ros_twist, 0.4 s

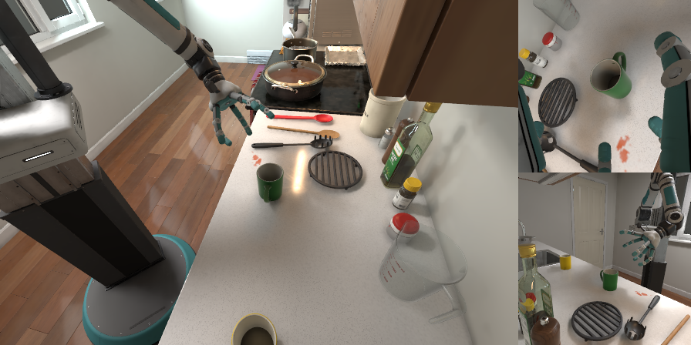R 245 598 1102, 76 10 -64, -63 -9 -77, 150, tips 0 -118 127, 86 -28 147, 38 53 147, -39 53 146, -86 -28 147. Camera 750 354 1499, -61 34 -72, 53 85 -5

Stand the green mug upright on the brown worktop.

finished: true
